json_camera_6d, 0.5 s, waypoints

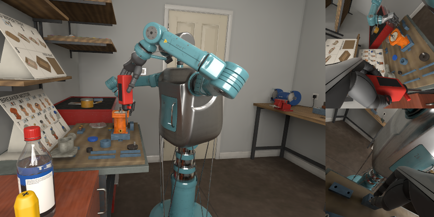R -217 34 1256, -3 98 19, 100 5 -7, 0, tips 15 36 125, 17 52 126, 7 45 65. L -139 -74 719, -32 95 -5, 62 17 -76, 36, tips 15 -21 124, 22 -72 125, 5 -72 126. Base. Camera 392, 3 -98 -19
{"right": {"position": [-0.217, 0.034, 1.256], "rotation": [0.079, -0.187, 0.979, 0.996, 0.046, -0.072], "gripper": 0.000, "thumb": [0.015, 0.036, 0.125], "index": [0.017, 0.052, 0.126], "middle": [0.007, 0.045, 0.065]}, "left": {"position": [-0.139, -0.074, 0.719], "rotation": [0.714, 0.273, 0.645, 0.625, 0.167, -0.763], "gripper": 0.036, "thumb": [0.015, -0.021, 0.124], "index": [0.022, -0.072, 0.125], "middle": [0.005, -0.072, 0.126]}, "base": [0.000, 0.000, 0.000]}

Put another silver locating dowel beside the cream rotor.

{"right": {"position": [-0.225, -0.021, 1.156], "rotation": [0.080, -0.185, 0.979, 0.996, 0.045, -0.073], "gripper": 0.000, "thumb": [0.018, 0.046, 0.122], "index": [0.017, 0.048, 0.124], "middle": [0.007, 0.045, 0.064]}, "left": {"position": [-0.138, -0.075, 0.719], "rotation": [0.714, 0.273, 0.645, 0.625, 0.167, -0.763], "gripper": 0.021, "thumb": [0.018, -0.048, 0.117], "index": [0.021, -0.054, 0.120], "middle": [0.005, -0.064, 0.124]}, "base": [0.000, 0.000, 0.000]}
